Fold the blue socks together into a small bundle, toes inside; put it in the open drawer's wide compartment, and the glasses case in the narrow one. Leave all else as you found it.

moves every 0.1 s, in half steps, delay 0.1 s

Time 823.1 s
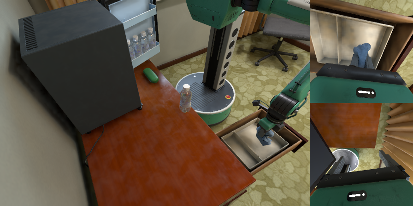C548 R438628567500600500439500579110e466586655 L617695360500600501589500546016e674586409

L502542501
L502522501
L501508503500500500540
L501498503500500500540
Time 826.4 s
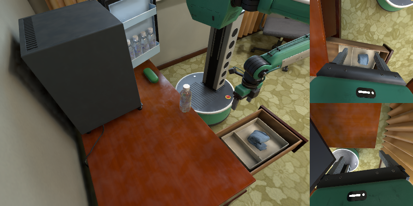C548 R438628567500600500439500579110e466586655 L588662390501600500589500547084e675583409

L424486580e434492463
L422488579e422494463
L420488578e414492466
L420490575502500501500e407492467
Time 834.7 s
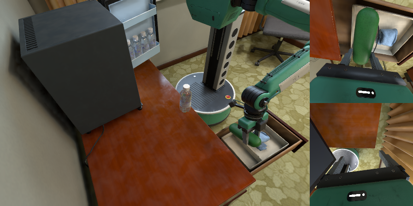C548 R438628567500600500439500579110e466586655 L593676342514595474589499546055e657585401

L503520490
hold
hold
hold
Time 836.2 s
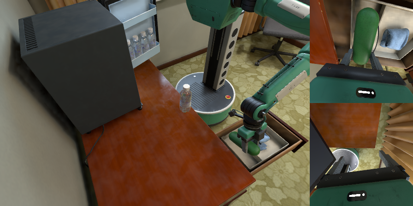C548 R438629567500600500439500579110e466586655 L593686340514595473588500547055e652587400

L501538503500500500500
L501530503
L502518501
L502506501500500500510
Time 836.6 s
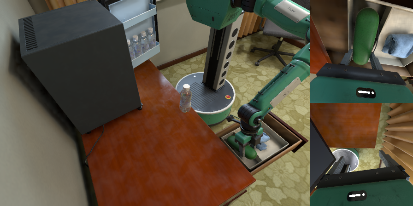C548 R438628567500600500439500579110e466586655 L593694340514595473588500547055e649590399

L501498503500500500508
hold
hold
L500496500
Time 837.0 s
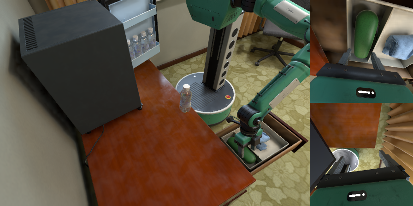C548 R438628567500600500439500579110e466586655 L593695340514595473588500547063e649590399

hold
hold
hold
L501480503
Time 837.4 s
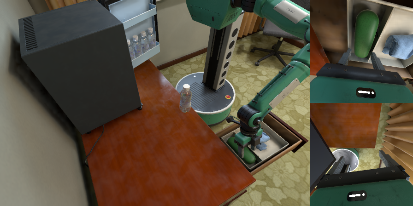C548 R438628567500600500439500579110e466586655 L593694339514595473588500547063e649590399

L501460503500500500503
L506444506502500501500
L510432507505500503507
L520424513512500507500e544476514
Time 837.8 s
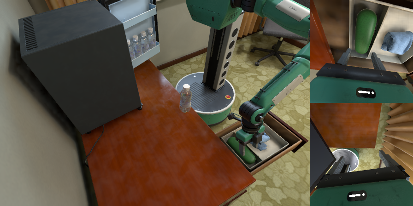C548 R438628567500600500439500579110e466586655 L594685340514596474588500547073e655587400

L528420519518500509508e555478520
L533416522521498511500e555482520
L533416524521500511506
L529420522519500510500
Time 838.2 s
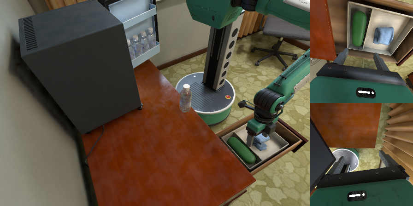C548 R438628567500600500439500579110e466586655 L600668344507599487588500547087e668583406

L527428521519500508503
L521444516515500506500
L515464510509500505500
L508482506
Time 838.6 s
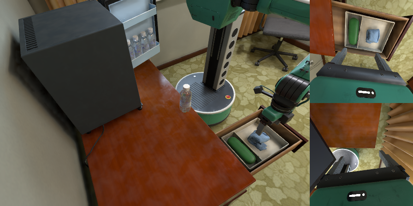C548 R438628567500600500439500579110e466586655 L605654348500600499589500547090e674582409

L503492504
hold
hold
hold
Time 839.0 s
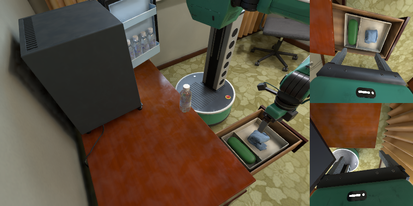C548 R438628567500600500439500579110e466586655 L605653349500600500589500546090e675582410

hold
hold
hold
hold
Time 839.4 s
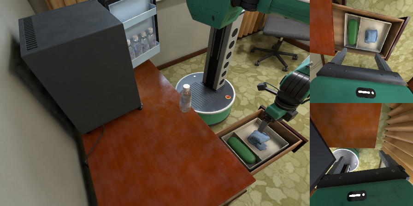C548 R438628567500600500439500579110e466586655 L605653349500600500589500547090e675582410

hold
hold
hold
hold
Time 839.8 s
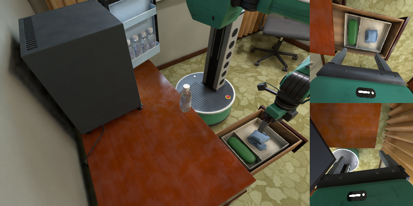C548 R438628567500600500439500579110e466586655 L605653349500600500589500547090e675582410

done
